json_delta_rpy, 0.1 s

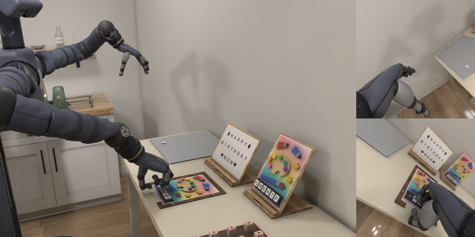R 439 -425 8, 0 0 -100, 100 2 0, 13, tips 17 27 107, 17 67 108, 7 43 74, -10 41 66, -21 39 59. L 498 168 280, 0 0 -100, -100 0 0, 96, tips 15 12 123, 21 -106 124, 4 -106 125, -13 -107 122, -28 -104 102. Camera 254 -1282 495, 28 91 -29, 95 -30 -4

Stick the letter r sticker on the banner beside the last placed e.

{"right": {"position": {"x": 2.2, "y": 7.3, "z": 3.7}, "grip": 0.04, "thumb": {"thumb_x": 0.3, "thumb_y": 1.8, "thumb_z": -0.4}, "index": {"index_x": 0.5, "index_y": -2.1, "index_z": -0.6}, "middle": {"middle_x": 0.0, "middle_y": 0.0, "middle_z": -1.0}, "ring": {"ring_x": 0.0, "ring_y": 0.0, "ring_z": -1.0}, "little": {"little_x": 0.5, "little_y": 0.0, "little_z": -1.0}}}
